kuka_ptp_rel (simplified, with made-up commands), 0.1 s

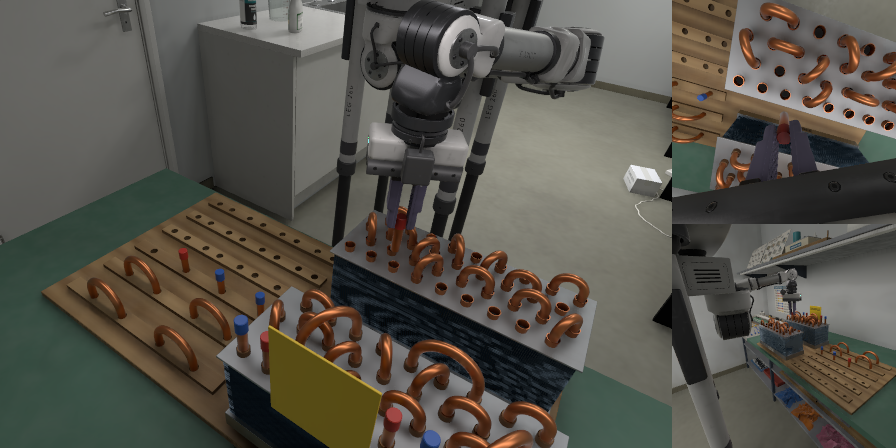R joints -82 103 78 99 74 99 129, 667 249 269, 0 -1 -100, -51 86 -1, 14. Torso joints 672. Base. Camera 1113 415 596, -69 -41 -59, -55 83 7

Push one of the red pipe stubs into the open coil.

PTP_REL {A1 -1.08, A2 -0.24, A3 0.10, A4 -2.24, A5 0.67, A6 0.50, A7 3.37}
GRIP(0.0)
